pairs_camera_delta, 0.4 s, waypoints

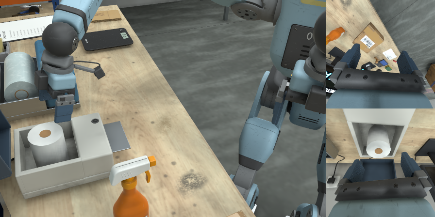R -267 -7 832, -23 85 48, 57 52 -64, 94. L 254 24 592, -2 78 63, 91 28 -32, 94. Camera 737, 2 -78 -63

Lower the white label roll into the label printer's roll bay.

R: position x=+36 y=-30 z=-8 rotation rx=+0.2 ry=+0.1 rz=-0.1 | L: position x=+0 y=+0 z=+0
